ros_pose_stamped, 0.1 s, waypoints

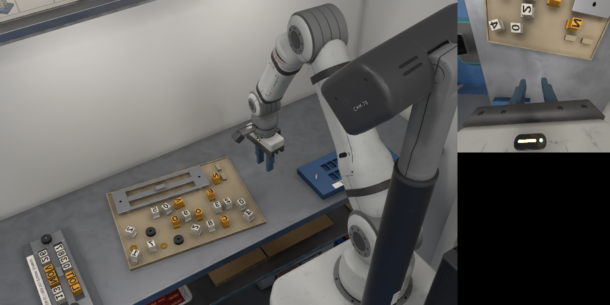R 548 -44 96, 0 -1 -100, 99 11 -1, 32. Base. Camera -361 558 1159, 64 -34 -68, -50 -86 -4
pose: {position: {x: 0.5476, y: -0.0440, z: 0.0958}, orientation: {x: 0.667, y: 0.745, z: -0.005, w: 0.001}}
gripper: {position: 0.0318}
base: {forward: 0.0000, left: 0.0000, turn_left: 0.000}

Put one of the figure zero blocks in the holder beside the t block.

pose: {position: {x: 0.5594, y: 0.0171, z: 0.0955}, orientation: {x: 0.673, y: 0.739, z: 0.000, w: 0.000}}
base: {forward: -0.0001, left: 0.0000, turn_left: 0.000}
